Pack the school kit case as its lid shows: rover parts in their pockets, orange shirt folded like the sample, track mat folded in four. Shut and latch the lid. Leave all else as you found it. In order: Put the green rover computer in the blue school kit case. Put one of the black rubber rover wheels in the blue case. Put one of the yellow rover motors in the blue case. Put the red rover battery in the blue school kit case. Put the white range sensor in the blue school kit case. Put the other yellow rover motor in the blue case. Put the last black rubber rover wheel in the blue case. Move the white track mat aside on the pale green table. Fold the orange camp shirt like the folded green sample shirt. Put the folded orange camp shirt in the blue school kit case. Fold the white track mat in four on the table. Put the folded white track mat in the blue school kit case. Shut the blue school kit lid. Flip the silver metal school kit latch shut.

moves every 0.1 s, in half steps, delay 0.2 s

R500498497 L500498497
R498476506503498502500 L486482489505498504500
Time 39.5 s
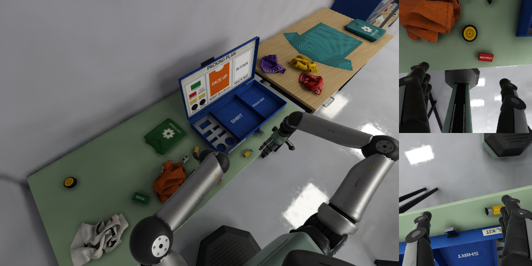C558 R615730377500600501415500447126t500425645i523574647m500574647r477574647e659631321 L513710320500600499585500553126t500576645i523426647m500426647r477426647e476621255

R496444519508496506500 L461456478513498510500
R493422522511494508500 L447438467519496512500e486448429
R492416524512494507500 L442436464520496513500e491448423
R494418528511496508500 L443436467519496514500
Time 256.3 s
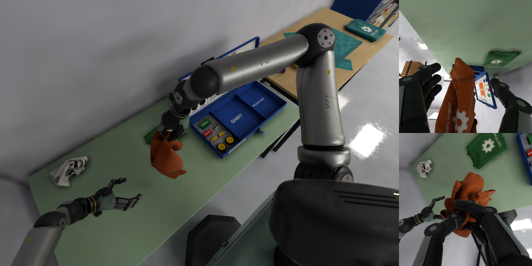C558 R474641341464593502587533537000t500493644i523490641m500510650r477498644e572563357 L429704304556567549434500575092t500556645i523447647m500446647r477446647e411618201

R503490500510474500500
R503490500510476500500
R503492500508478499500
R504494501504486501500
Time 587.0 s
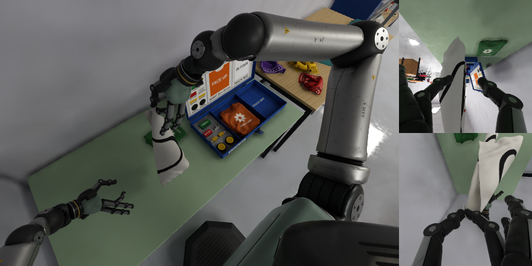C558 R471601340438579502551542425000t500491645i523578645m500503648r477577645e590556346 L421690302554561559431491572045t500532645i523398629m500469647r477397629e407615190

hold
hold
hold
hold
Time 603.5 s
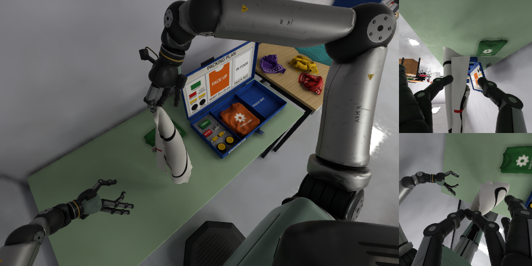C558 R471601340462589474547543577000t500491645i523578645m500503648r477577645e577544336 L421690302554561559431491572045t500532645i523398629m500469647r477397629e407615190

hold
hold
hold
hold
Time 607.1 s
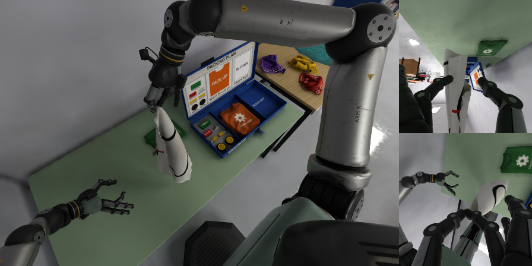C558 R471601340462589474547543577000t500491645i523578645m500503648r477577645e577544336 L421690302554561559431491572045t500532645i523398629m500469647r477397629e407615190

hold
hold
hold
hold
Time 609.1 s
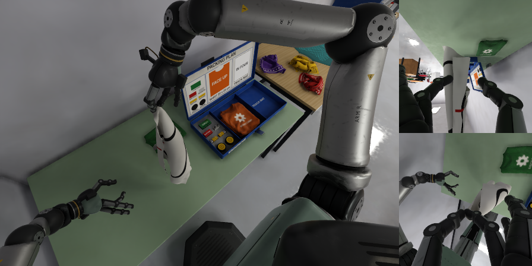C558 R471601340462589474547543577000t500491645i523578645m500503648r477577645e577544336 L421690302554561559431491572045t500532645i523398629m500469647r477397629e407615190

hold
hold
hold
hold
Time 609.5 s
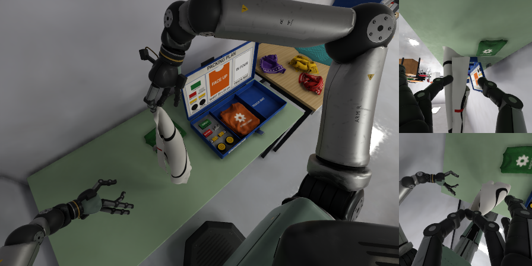C558 R471601340462589474547543577000t500491645i523578645m500503648r477577645e577544336 L421690302554561559431491572045t500532645i523398629m500469647r477397629e407615190

hold
hold
hold
hold
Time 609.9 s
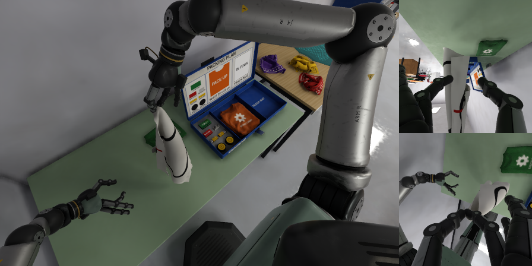C558 R471601340462589474547543577000t500491645i523578645m500503648r477577645e577544336 L421690302554561559431491572045t500532645i523398629m500469647r477397629e407615190

hold
hold
hold
hold
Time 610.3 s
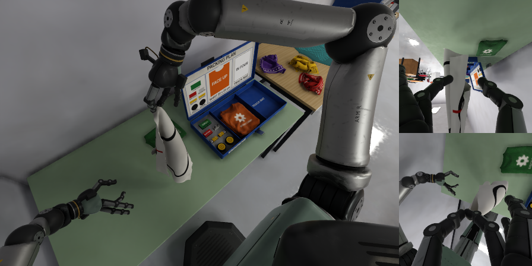C558 R471601340462589474547543577000t500491645i523578645m500503648r477577645e577544336 L421690302554561559431491572045t500532645i523398629m500469647r477397629e407615190

hold
hold
hold
hold
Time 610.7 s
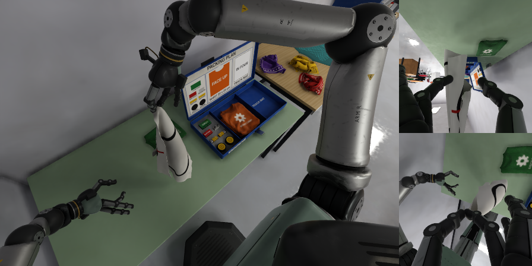C558 R471601340462589474547543577000t500491645i523578645m500503648r477577645e577544336 L421690302554561559431491572045t500532645i523398629m500469647r477397629e407615190

hold
hold
hold
hold
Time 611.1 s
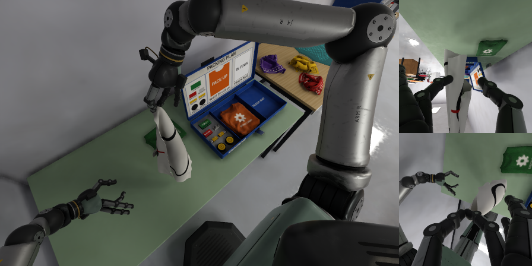C558 R471601340462589474547543577000t500491645i523578645m500503648r477577645e577544336 L421690302554561559431491572045t500532645i523398629m500469647r477397629e407615190

hold
hold
hold
hold
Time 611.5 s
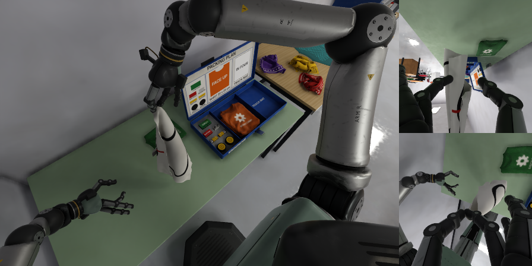C558 R471601340462589474547543577000t500491645i523578645m500503648r477577645e577544336 L421690302554561559431491572045t500532645i523398629m500469647r477397629e407615190

hold
hold
hold
hold
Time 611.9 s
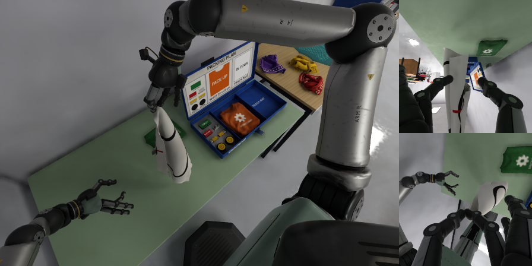C558 R471601340462589474547543577000t500491645i523578645m500503648r477577645e577544336 L421690302554561559431491572045t500532645i523398629m500469647r477397629e407615190

hold
hold
hold
hold
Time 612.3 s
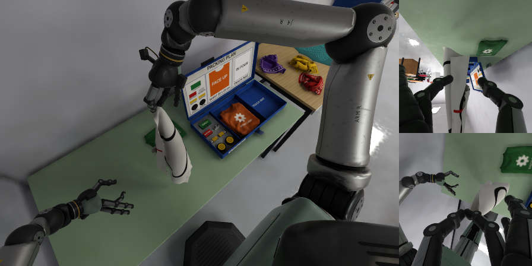C558 R471601340462589474547543577000t500491645i523578645m500503648r477577645e577544336 L421690302554561559431491572045t500532645i523398629m500469647r477397629e407615190

hold
hold
hold
hold
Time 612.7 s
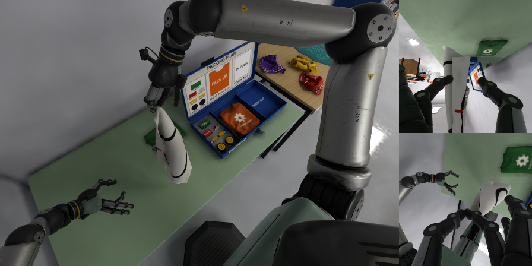C558 R471601340462589474547543577000t500491645i523578645m500503648r477577645e577544336 L421690302554561559431491572045t500532645i523398629m500469647r477397629e407615190

hold
hold
hold
hold
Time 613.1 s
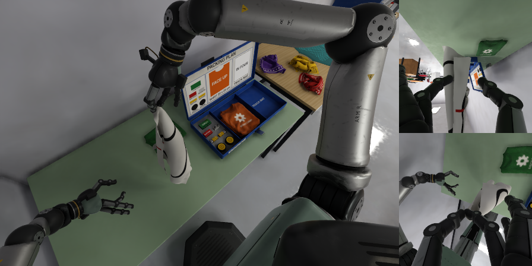C558 R471601340462589474547543577000t500491645i523578645m500503648r477577645e577544336 L421690302554561559431491572045t500532645i523398629m500469647r477397629e407615190

hold
hold
hold
hold
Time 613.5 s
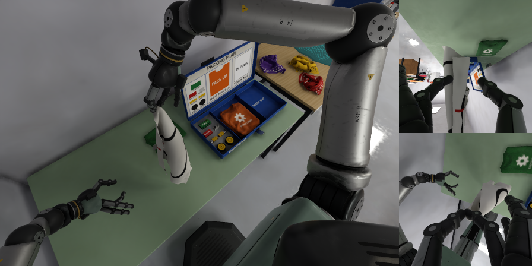C558 R471601340462589474547543577000t500491645i523578645m500503648r477577645e577544336 L421690302554561559431491572045t500532645i523398629m500469647r477397629e407615190

hold
hold
hold
hold
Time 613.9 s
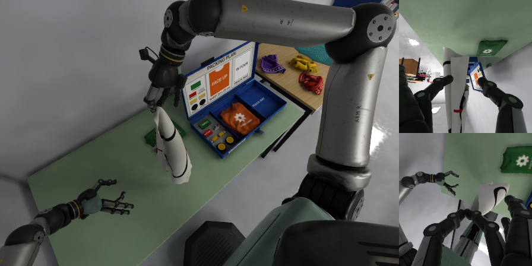C558 R471601340462589474547543577000t500491645i523578645m500503648r477577645e577544336 L421690302554561559431491572045t500532645i523398629m500469647r477397629e407615190

hold
hold
hold
hold
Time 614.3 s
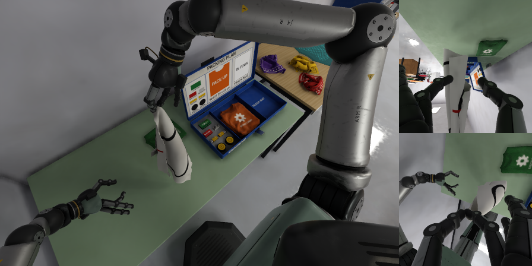C558 R471601340462589474547543577000t500491645i523578645m500503648r477577645e577544336 L421690302554561559431491572045t500532645i523398629m500469647r477397629e407615190

hold
hold
hold
hold
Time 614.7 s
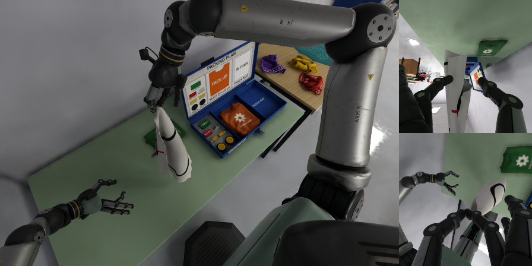C558 R471601340462589474547543577000t500491645i523578645m500503648r477577645e577544336 L421690302554561559431491572045t500532645i523398629m500469647r477397629e407615190

hold
hold
hold
hold
L520484520t500498500m500503500
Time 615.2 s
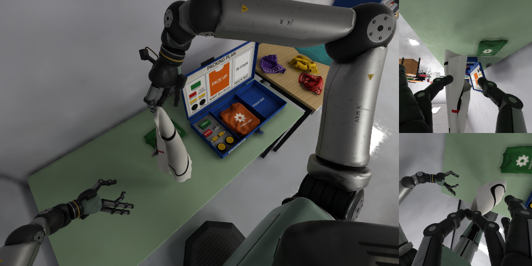C558 R471601340462589474547543577000t500491645i523578645m500503648r477577645e577544336 L421690302554561559431491572045t500532645i523398629m500469647r477397629e407615190

L537470538503500500500m500504499r500501500e495494526
L542464547504502498500t500493499i500503503m500512497r500504503e499492532
L542464547502500497500t500498500i500499500m500501500r500499500e497496533
L541462546502500497500e497500533
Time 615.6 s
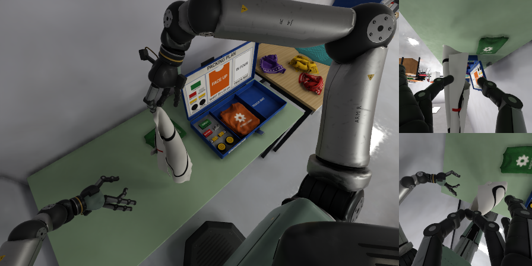C558 R471601340462589474547543577000t500491645i523578645m500503648r477577645e577544336 L426686307554560559431491572041t500531645i523398629m500472646r477398630e407613194

L540464543504500498500e499498532
L542464544504500498500e498498536
L539466542504500498500e502494534
L525478524e501498521
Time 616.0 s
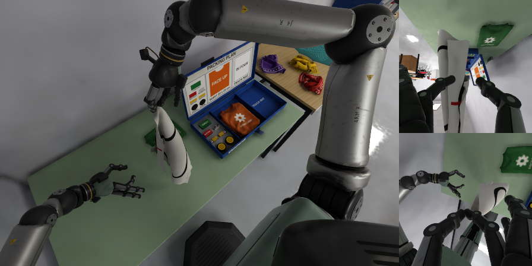C558 R471601340462589474547543577000t500491645i523578645m500503648r477577645e577544336 L435678318556557560431491572038t500529645i523398630m500473647r477397629e407613200

L510492507501500498500
hold
hold
hold
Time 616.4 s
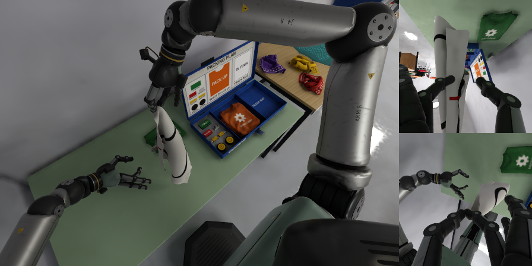C558 R471601340462589474547543577000t500491645i523578645m500503648r477577645e577544336 L439675322556556561431491572039t500529645i523399630m500473647r477397629e407612202

hold
hold
hold
hold
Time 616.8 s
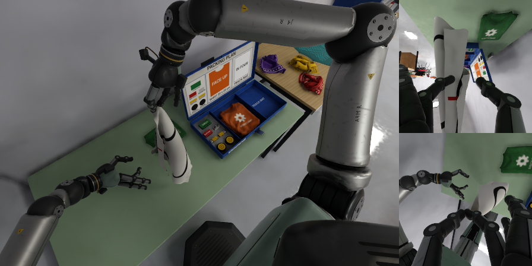C558 R471601340462589474547543577000t500491645i523578645m500503648r477577645e577544336 L438675322556556561431491572039t500529645i523399630m500473647r477397629e407612202

hold
hold
hold
hold
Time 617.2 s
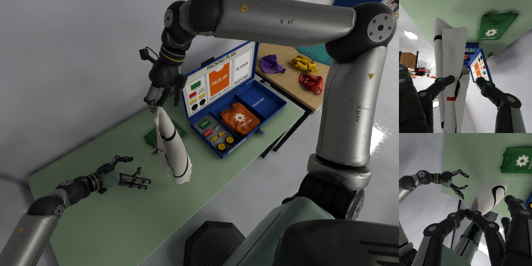C558 R471601340462589474547543577000t500491645i523578645m500503648r477577645e577544336 L438675322556556561431491572039t500529645i523399630m500473647r477397629e407612202

hold
hold
hold
hold
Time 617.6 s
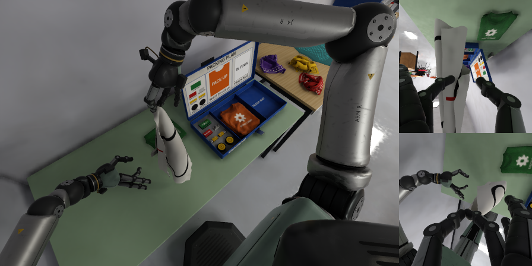C558 R471601340462589474547543577000t500491645i523578645m500503648r477577645e577544336 L438675322556556561431491572039t500529645i523399630m500473647r477397629e407612202

L514496508t500499500i500499499m500501500
L525494517t500496499i500500499m500507498r500502502
L530496520t500499500i500499499m500501500r500500501
L530496520t500497499m500504499r500501501
L530494520t500500501i500496496m500498501r500500499
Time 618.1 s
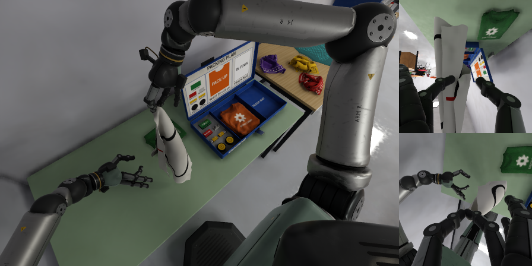C558 R471601340462589474547543577000t500491645i523578645m500503648r477577645e577544336 L441674325556556561431491572034t500527644i523400632m500476646r477398629e407613205

L528494519
L527496518t500501501r500497497
L524498515i500498498
L522498514r500496496
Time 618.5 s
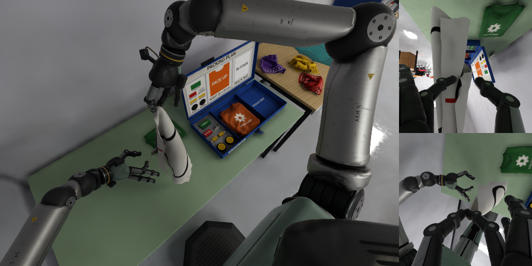C558 R471601340462589474547543577000t500491645i523578645m500503648r477577645e577544336 L447674329556556561431491572034t500527645i523400632m500475646r477401632e407614209

L522498514r500496496
L522498517
L522498514
L514498508
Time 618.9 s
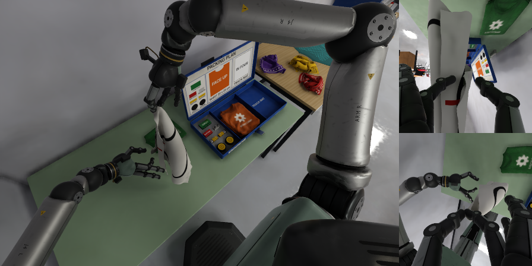C558 R471601340462589474547543577000t500491645i523578645m500503648r477577645e577544336 L452674333556556561431491572035t500527645i523401632m500475647r477400632e408614213

Li500497498
hold
Li500496497
hold
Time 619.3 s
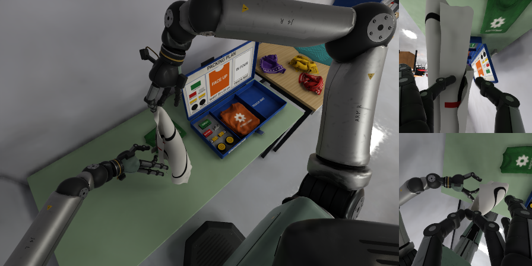C558 R471601340462589474547543577000t500491645i523578645m500503648r477577645e577544336 L454674335556556561431491572035t500527645i523400632m500475647r477400632e408615215

hold
hold
Lt500496500m500503500r500497498
L502498501t500495500m500505500
L500496503t500495500m500505500
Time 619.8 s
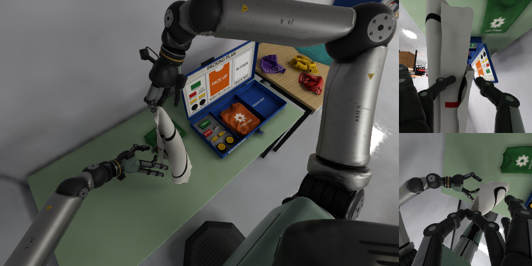C558 R471601340462589474547543577000t500491645i523578645m500503648r477577645e577544336 L454674335556556561431491572034t500527645i523399631m500475647r477399631e408615215

L500496503t500495500m500505500
L500498503t500497499i500499499m500504499
L500498503t500492497i500501501m500512496r500504503
L499496502t500499500i500498498m500501500r500499500
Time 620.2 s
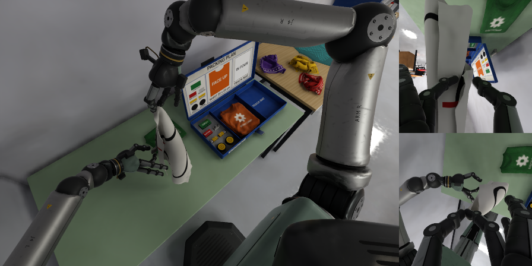C558 R471601340462589474547543577000t500491645i523578645m500503648r477577645e577544336 L454673336556556561431491572022t500521645i523399631m500481646r477398629e408615216

L500496503t500495499i500499499m500507498r500502501
L503498502t500502501i500498498m500496502r500498498
L506498505i500497497
L508496506r500498499
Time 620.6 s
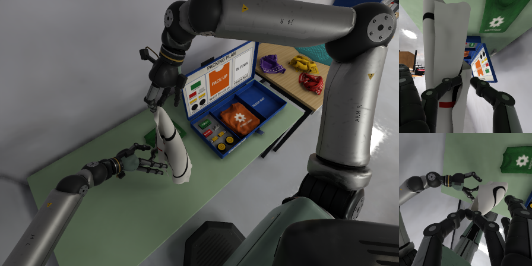C558 R471601340462589474547543577000t500491645i523578645m500503648r477577645e577544336 L454673337556556561431491572013t500517644i523400632m500487645r477400630e408614216

L509496504
L508496503
L506496505m500499500
hold
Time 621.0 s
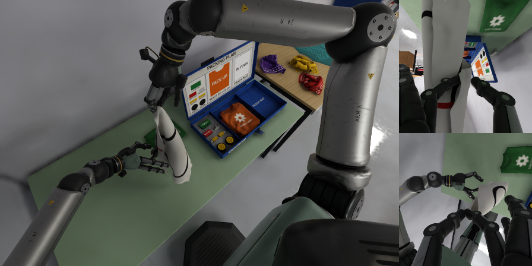C558 R471601340462589474547543577000t500491645i523578645m500503648r477577645e577544336 L455673338556556561431491572019t500519644i523400631m500483646r477397629e409614218

L503498500
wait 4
L502498497
L501498496
hold
hold
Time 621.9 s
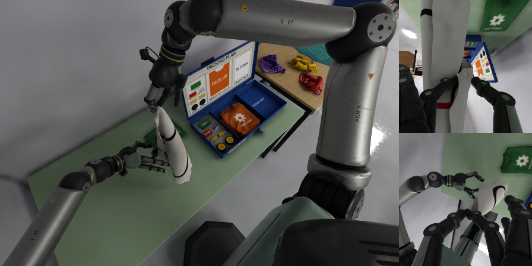C558 R471601340462589474547543577000t500491645i523578645m500503648r477577645e577544336 L455673339556556561431491572020t500520644i523400631m500482646r477398629e409614218

hold
Lt500498500i500498498m500503500
Lt500496500m500505500
hold
Lt500496500m500505500
Lt500496500i500497497m500505500
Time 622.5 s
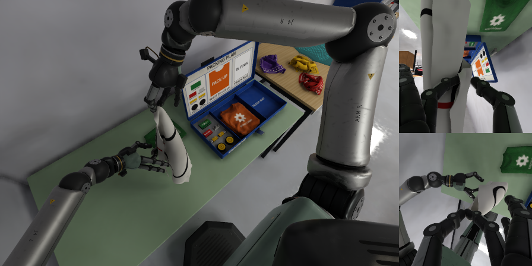C558 R471601340462589474547543577000t500491645i523578645m500503648r477577645e577544336 L455673338556556561431491572014t500517644i523400632m500485647r477398629e409614218

Lt500496500m500505500
Lt500496500m500505500
Lt500496500m500505500
Lt500496500m500505500
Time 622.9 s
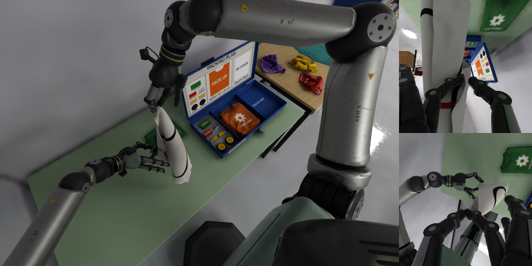C558 R471601340462589474547543577000t500491645i523578645m500503648r477577645e577544336 L455673338556556561431491572005t500513644i523401632m500491647r477398629e409614218

Lt500496501m500505500
Lt500495500m500507499
Lt500494500
Lt500494497m500509496
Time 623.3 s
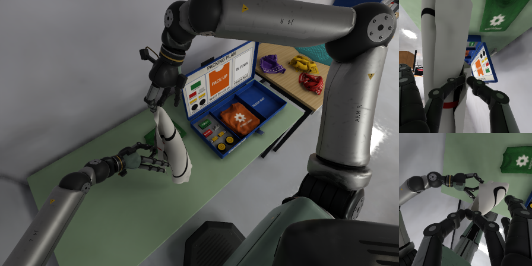C558 R471601340462589474547543577000t500491645i523578645m500503648r477577645e577544336 L455673338556556561431491572001t500511646i523401632m500493648r477398629e409614218

Lt500487494i500499499m500519491r500502502
Lt500482491i500502502m500528485r500506505
Lt500480490i500505504m500529483r500508506
Li500506504r500507505
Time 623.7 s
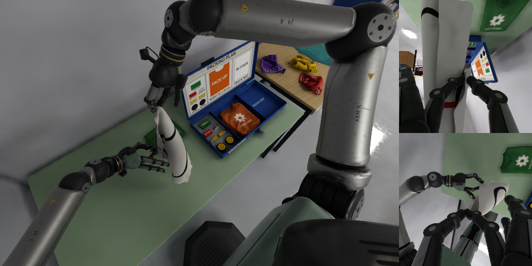C558 R471601340462589474547543577000t500491645i523578645m500503648r477577645e577544336 L455673338556556561431491572000t500511646i523402633m500493648r477399630e409614218

Li500506504r500506505
Li500506504r500507504
Li500507504r500507504
Li500507504r500507504
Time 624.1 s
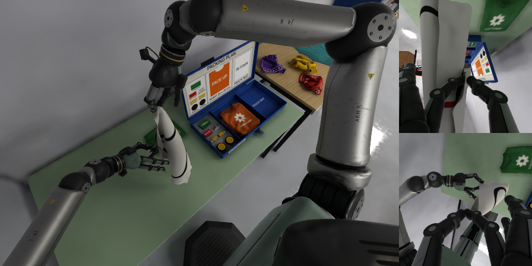C558 R471601340462589474547543577000t500491645i523578645m500503648r477577645e577544336 L455673338556556561431491572000t500511646i523409638m500493648r477407637e409614218

Li500505503r500507504
Li500505503r500507504
Li500504502r500506503
Li500502501r500504502
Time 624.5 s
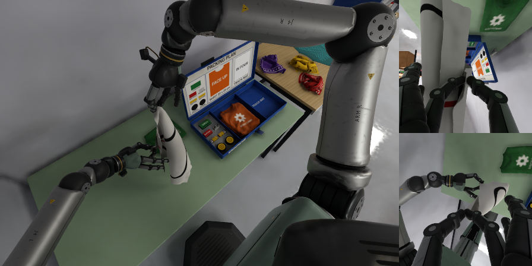C558 R471601340462589474547543577000t500491645i523578645m500503648r477577645e577544336 L455673338556556561431491572000t500511646i523416643m500493648r477417643e409614218

Li500501500r500503501
Li500501500
hold
Li500502501
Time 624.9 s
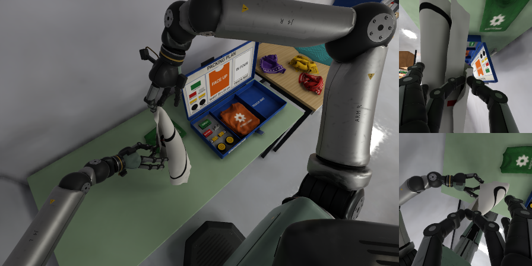C558 R471601340462589474547543577000t500491645i523578645m500503648r477577645e577544336 L455673338556556561431491572000t500511646i523420644m500493648r477422645e409614218

Li500502501
hold
hold
L490494487
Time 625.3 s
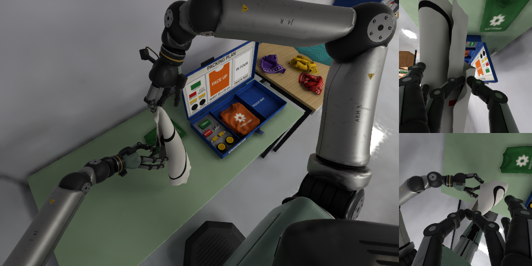C558 R471601340462589474547543577000t500491645i523578645m500503648r477577645e577544336 L455673338556556561431491572000t500511646i523422645m500493648r477423645e409614218

L475488476
L471486473e493486480
L471486473e496484479
L469486471
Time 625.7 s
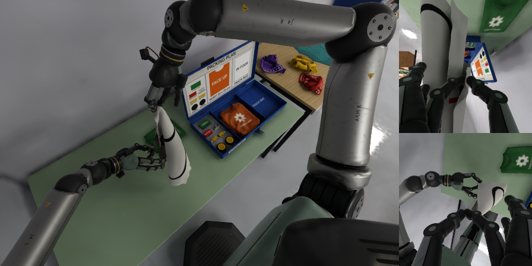C558 R471601340462589474547543577000t500491645i523578645m500503648r477577645e577544336 L451671336556556561431491572000t500511646i523422645m500493648r477423645e408613214

L471486473
L472488471
L474486475
L485492484
